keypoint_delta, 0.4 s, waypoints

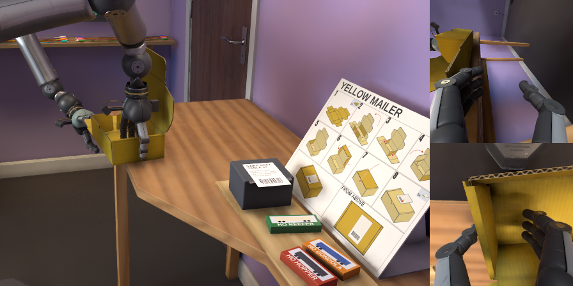R -186 534 1237, 0 100 0, -43 0 90, 74, tips 0 -46 145, 23 45 146, 0 45 146, -23 45 146. L -368 635 1529, 58 26 -77, -15 97 21, 64, tips 0 42 145, 23 -40 147, 0 -40 147, -23 -40 147. Base. Camera 1386, 2 38 92, 100 -5 0

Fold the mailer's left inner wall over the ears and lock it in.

R499519501503499497499499505t500500500i500500500m500500500r500500500 L500500500499504501500496499t500500500i500499500m500499500r500500500 B500500500
